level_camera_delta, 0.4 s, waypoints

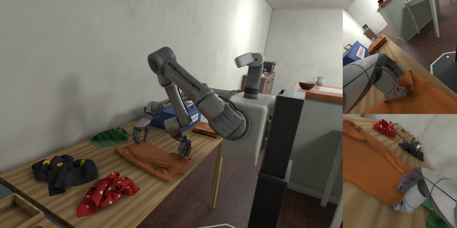R -147 626 1341, -2 100 -2, -64 -2 -77, 36, tips 14 25 134, 25 77 136, 6 77 135, -11 78 131. L 115 622 1178, 0 100 0, -64 0 -77, 37, tips 14 -24 134, 25 -78 135, 6 -78 136, -12 -79 131. Base. Camera 1426, 2 31 95, 100 -7 0

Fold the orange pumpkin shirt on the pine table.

R499502500500502500501t500499500i500501500m500501501r500500500 L499502499500500500501t500499500i500500500m500500500r500499500 B501500500
